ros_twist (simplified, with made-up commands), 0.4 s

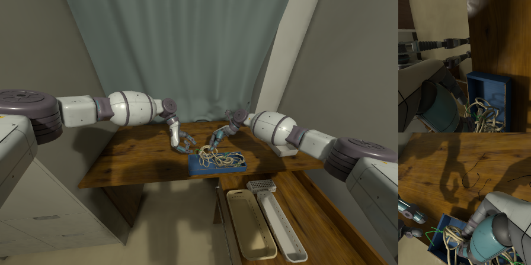R 758 -70 217, -68 52 -52, 72 37 -58, 0, tips 22 46 154, 27 64 155, 9 56 79. L 737 42 249, 8 -79 -61, 80 -31 51, 15, tips 21 -33 153, 23 -83 155, 9 -54 92. Base. Head 0 36. Camera 174 0 750, 81 0 -58, 0 -100 0

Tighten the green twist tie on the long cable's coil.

right_twist: {linear: {x: 0.000, y: 0.000, z: 0.000}, angular: {x: 0.00, y: 0.00, z: 0.00}}
right_gripper: {position: 0.000}
right_thumb: {thumb_x: 0.000, thumb_y: 0.000, thumb_z: 0.000}
right_index: {index_x: 0.000, index_y: 0.000, index_z: 0.000}
right_middle: {middle_x: 0.000, middle_y: 0.000, middle_z: 0.000}
left_twist: {linear: {x: -0.003, y: 0.024, z: 0.015}, angular: {x: 0.08, y: -0.70, z: -0.54}}
left_gripper: {position: 0.014}
left_thumb: {thumb_x: 0.000, thumb_y: 0.000, thumb_z: 0.000}
left_index: {index_x: 0.000, index_y: 0.000, index_z: 0.000}
left_middle: {middle_x: 0.000, middle_y: 0.000, middle_z: 0.000}
cmd_vel: {linear: {x: 0.000, y: 0.000}, angular: {z: 0.000}}
head: {pan: 0.00, tilt: 0.00}
